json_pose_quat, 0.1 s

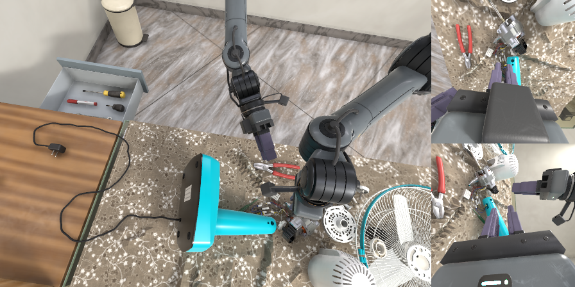R 285 -42 942, 84 41 -36, 37 7 93, 22. L 411 27 941, 3 17 -98, 98 -17 0, 12. Base. Camera 506 -211 1476, -41 3 -91, -8 99 7
{"right": {"position": [0.285, -0.042, 0.942], "rotation": [0.274, 0.472, 0.676, 0.494], "gripper": 0.022}, "left": {"position": [0.411, 0.027, 0.941], "rotation": [0.056, -0.763, -0.640, -0.067], "gripper": 0.012}, "base": [0.000, 0.000, 0.000]}

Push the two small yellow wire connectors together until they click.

{"right": {"position": [0.285, -0.042, 0.940]}, "left": {"position": [0.411, 0.027, 0.939]}, "base": [0.000, 0.000, 0.001]}
